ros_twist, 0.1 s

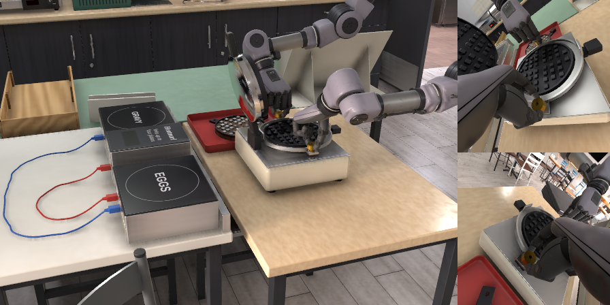R 484 -136 129, 0 -1 -100, -35 94 -1, 9, tips 12 29 124, 22 62 125, 5 44 70, -11 40 62, -27 37 56. L 476 98 129, 0 0 -100, -42 91 0, 9, tips 15 -30 124, 22 -64 125, 5 -44 71, -11 -40 63, -27 -38 56. Base. Camera 1026 1271 747, -23 -86 -45, -96 26 0

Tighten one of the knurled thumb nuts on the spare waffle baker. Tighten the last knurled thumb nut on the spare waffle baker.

right_twist: {linear: {x: 0.005, y: -0.006, z: -0.001}, angular: {x: 0.02, y: 0.02, z: -2.14}}
right_gripper: {position: 0.000}
right_thumb: {thumb_x: 0.000, thumb_y: 0.000, thumb_z: 0.000}
right_index: {index_x: 0.000, index_y: 0.000, index_z: 0.000}
right_middle: {middle_x: 0.000, middle_y: 0.000, middle_z: -0.017}
right_ring: {ring_x: 0.000, ring_y: 0.000, ring_z: -0.013}
right_little: {little_x: 0.000, little_y: 0.000, little_z: 0.000}
left_twist: {linear: {x: -0.001, y: -0.007, z: -0.002}, angular: {x: -0.04, y: -0.02, z: -2.06}}
left_gripper: {position: 0.000}
left_thumb: {thumb_x: 0.004, thumb_y: -0.010, thumb_z: -0.002}
left_index: {index_x: 0.009, index_y: 0.011, index_z: 0.003}
left_middle: {middle_x: 0.000, middle_y: 0.000, middle_z: 0.000}
left_ring: {ring_x: 0.000, ring_y: 0.000, ring_z: 0.000}
left_little: {little_x: -0.001, little_y: 0.000, little_z: -0.015}
cmd_vel: {linear: {x: 0.000, y: 0.000}, angular: {z: 0.00}}
